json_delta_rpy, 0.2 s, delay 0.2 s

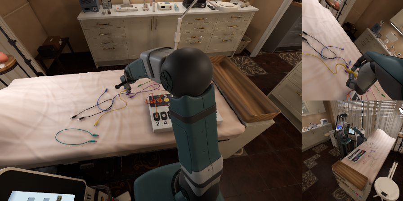R 603 177 238, 0 0 -100, 96 28 0, 1, tips 17 34 107, 19 54 109, 6 45 63. Base. Head -12 49. Camera 16 156 798, 64 -14 -75, -21 -98 0

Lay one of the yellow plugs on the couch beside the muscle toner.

{"arm": {"position": {"x": -0.2, "y": -19.4, "z": -42.7}, "rotation": {"roll": 0.0, "pitch": 0.1, "yaw": -2.0}, "grip": 0.00}}
